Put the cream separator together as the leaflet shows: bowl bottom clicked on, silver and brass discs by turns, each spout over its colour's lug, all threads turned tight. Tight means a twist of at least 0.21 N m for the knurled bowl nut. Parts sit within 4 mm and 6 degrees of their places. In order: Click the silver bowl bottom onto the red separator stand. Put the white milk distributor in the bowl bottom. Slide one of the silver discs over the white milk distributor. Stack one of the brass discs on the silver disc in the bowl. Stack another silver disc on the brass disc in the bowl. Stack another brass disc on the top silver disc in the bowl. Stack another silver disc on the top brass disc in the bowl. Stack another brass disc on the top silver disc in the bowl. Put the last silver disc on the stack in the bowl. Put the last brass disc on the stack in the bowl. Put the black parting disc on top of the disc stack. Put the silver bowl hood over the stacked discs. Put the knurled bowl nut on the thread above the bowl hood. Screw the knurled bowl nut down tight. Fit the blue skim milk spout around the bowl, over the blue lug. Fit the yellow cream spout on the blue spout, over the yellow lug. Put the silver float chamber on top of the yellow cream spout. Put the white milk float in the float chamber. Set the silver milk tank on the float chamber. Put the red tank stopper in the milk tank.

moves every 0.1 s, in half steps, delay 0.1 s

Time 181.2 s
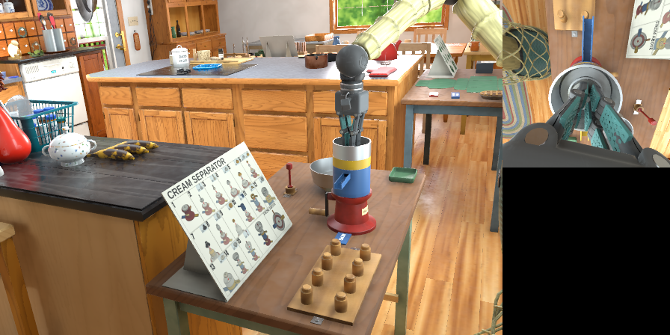C519 R564598569499600500425500566007e657496633

hold
R499502498500500500519
hold
hold
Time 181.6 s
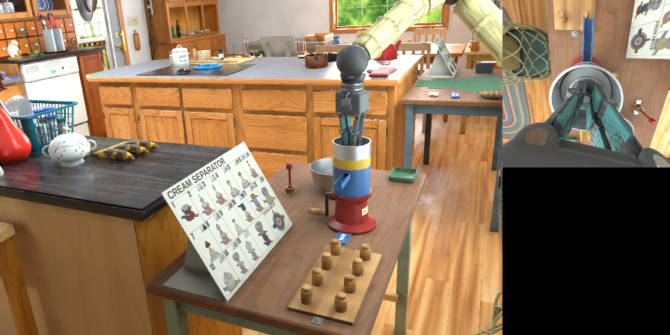C519 R564598569499600500425500566026e657497633

R500498500
R500494500
R500470500
R498442501e521488498
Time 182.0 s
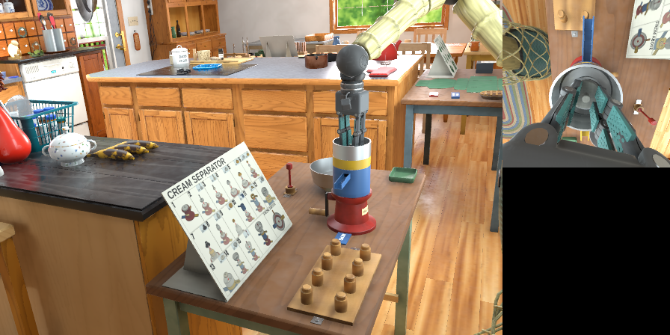C519 R564596569499600500425500566026e658496633

R500416509e532486502
R502416526500498500512e538490506
R502454555500496500500e539508521
R502502581500496500500e534528537
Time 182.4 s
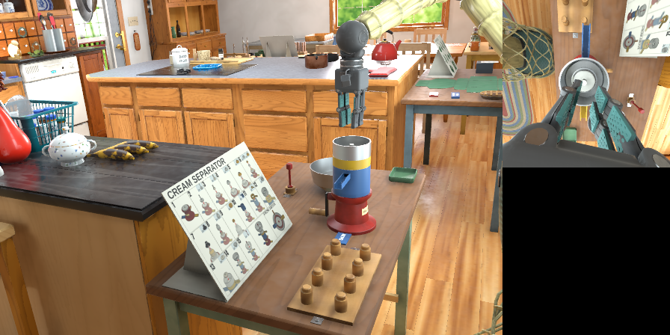C519 R565581575498600500424499565026e666495635

R500538596499496498500e527540545
R501550593501496497500e522544545
R502554590502496499500
R501554589501496502500
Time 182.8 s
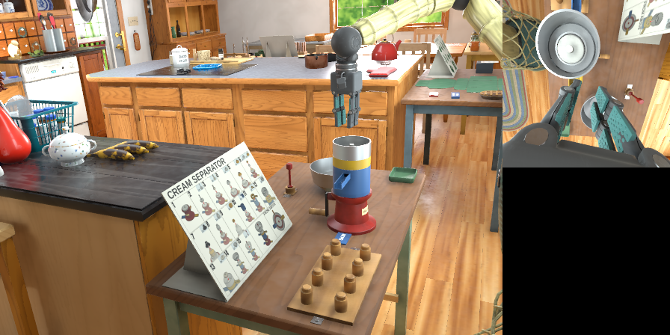C519 R565590595500600499422500563038e671504645

R502554590501496502500
R502554590502496499500e519544535
R501554589502496499500e519546535
R500554591501496502500e520544532
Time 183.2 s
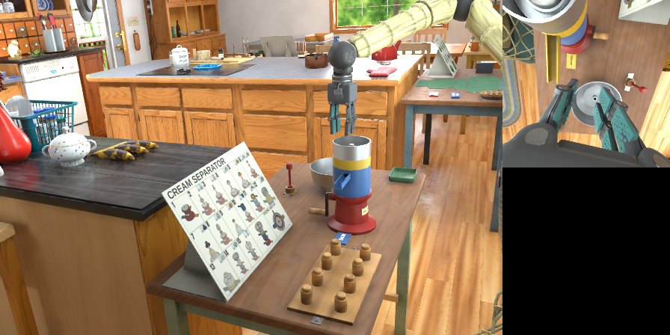C519 R565602615499600499420500560038e676514653

R502554590501496502500e519542529
R503556588502496499500e515542526
R501568575502496499500
R499578561501496502500
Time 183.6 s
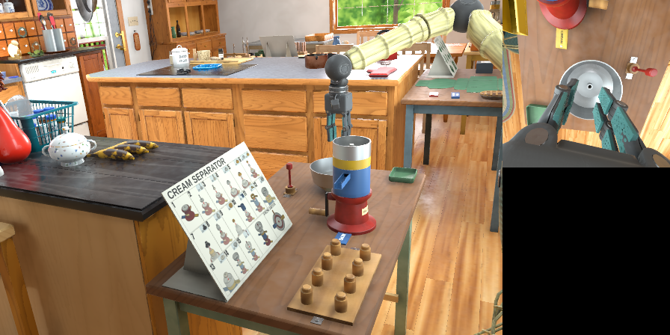C519 R566615634500600499418500558038e679523659

R500586540501496502500e491538518
R500584522e485536514
R500570509e485528510
R501548502e487518504
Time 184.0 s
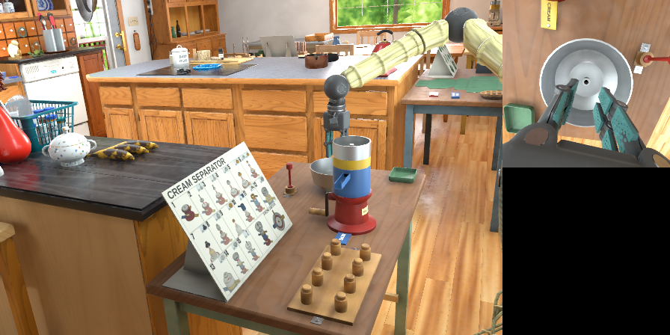C519 R566633640499600499417500556038e677530662

R499522498e494506501
R499506498e498504501
hold
R502500499500498500500
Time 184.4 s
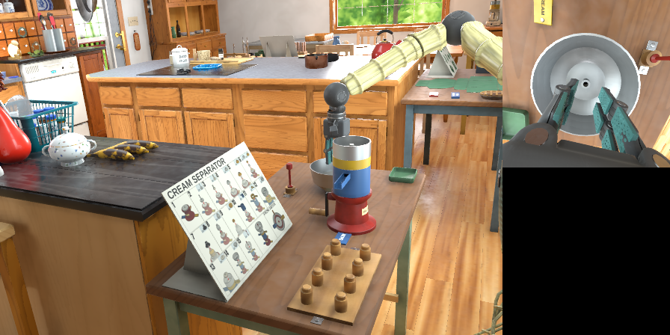C519 R566636640499600499417499556038e676531662

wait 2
R499498498
hold
R499498498
R499498498
hold
R499498498
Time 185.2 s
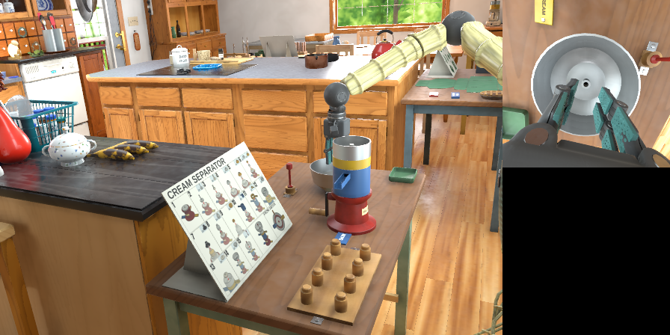C519 R566635640499600499417499556038e676531662

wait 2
R499522498
R501546497502502499500
R499556498
R499552498e485522505
